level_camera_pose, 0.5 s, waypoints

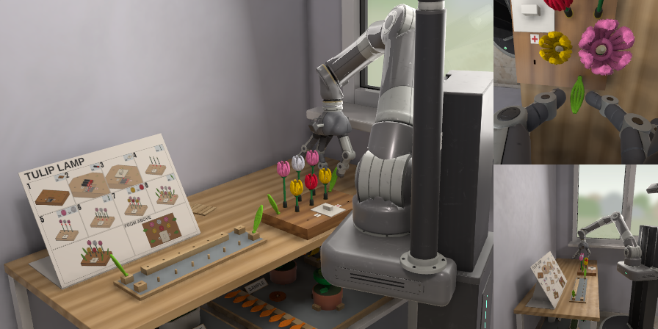R 219 709 1940, -2 98 -18, -67 12 73, 27, tips 0 -26 176, 30 124 158, 0 24 178, -30 121 160. Base. Camera 1608, -2 33 94, 100 6 0
R555677735498598482433512573027t500500500i500500500m500500500r500500500 B500500500

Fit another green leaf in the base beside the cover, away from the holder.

R554667730495599485452510587027i500501499m500499500r500504496
